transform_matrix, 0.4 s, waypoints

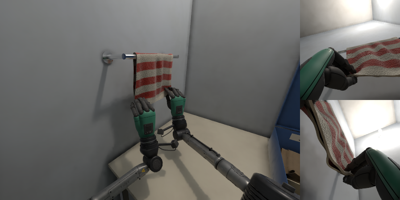R 775 -29 304, 83 36 43, -39 -18 90, 5, tips 15 35 126, 22 55 127, 3 53 128, -13 49 122, -28 49 110. L 635 78 299, 82 40 42, 38 18 -91, 3, tips 15 -33 126, 22 -52 126, 3 -51 127, -13 -51 122, -28 -52 110. Base. Head 5 5. Camera 215 8 460, 94 9 -34, 8 -100 -2
right matrix: -0.403 -0.391 0.828 0.775 0.915 -0.176 0.363 -0.029 0.004 0.904 0.429 0.304; gripper: 0.005; thumb: 0.015 0.035 0.126; index: 0.022 0.055 0.127; middle: 0.003 0.053 0.128; ring: -0.013 0.049 0.122; little: -0.028 0.049 0.110
left matrix: 0.433 0.377 0.819 0.635 -0.902 0.175 0.396 0.078 0.006 -0.909 0.416 0.299; gripper: 0.003; thumb: 0.015 -0.033 0.126; index: 0.022 -0.052 0.126; middle: 0.003 -0.051 0.127; ring: -0.013 -0.051 0.122; little: -0.028 -0.052 0.110
base: 0.000 0.000 0.000
head: 0.087 0.087

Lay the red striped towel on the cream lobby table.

right matrix: -0.403 -0.388 0.829 0.776 0.915 -0.176 0.363 -0.029 0.005 0.905 0.426 0.299; gripper: 0.000; thumb: 0.019 0.076 0.106; index: 0.018 0.029 0.116; middle: 0.005 0.038 0.120; ring: -0.013 0.047 0.122; little: -0.028 0.049 0.109
left matrix: 0.433 0.376 0.819 0.635 -0.902 0.176 0.395 0.078 0.005 -0.910 0.415 0.296; gripper: 0.000; thumb: 0.020 -0.073 0.106; index: 0.019 -0.029 0.116; middle: 0.006 -0.036 0.120; ring: -0.013 -0.047 0.122; little: -0.027 -0.049 0.110
